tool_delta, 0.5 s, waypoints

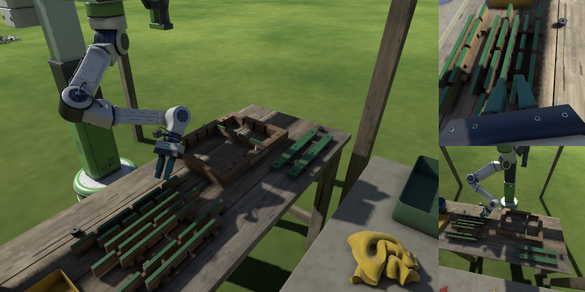R -217 630 815, -24 71 -66, -94 0 34, 24. Base. Camera 748, -1 53 85, 100 2 0

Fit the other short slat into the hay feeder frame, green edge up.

R566531593477500523500 B500500500
